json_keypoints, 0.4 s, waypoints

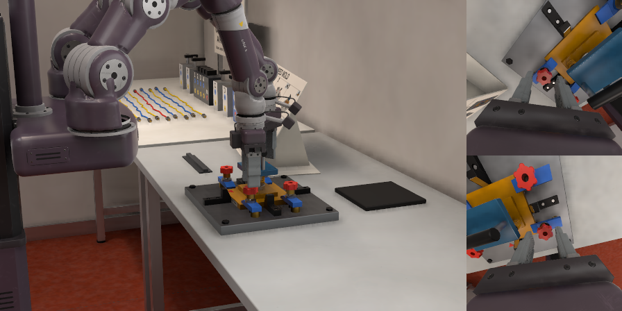R 419 -42 103, 1 0 -100, -13 -99 0, 44. L 520 139 104, 0 -1 -100, -83 -55 0, 45. Base. Camera -137 -1584 592, 31 92 -26, 95 -32 -1
{"right": {"points": [418.7, -41.8, 223.4, 423.6, -9.8, 103.5, 415.2, -73.4, 103.4]}, "left": {"points": [519.6, 139.3, 223.7, 493.2, 120.8, 103.7, 547.1, 156.7, 103.7]}, "base": [0.0, 0.0, 0.000]}

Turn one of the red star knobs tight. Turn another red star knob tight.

{"right": {"points": [416.4, -43.3, 204.7, 421.1, -10.3, 85.1, 413.3, -73.9, 84.4]}, "left": {"points": [518.6, 139.4, 206.8, 492.4, 121.2, 86.7, 546.2, 157.1, 86.9]}, "base": [-0.2, 0.0, 0.000]}
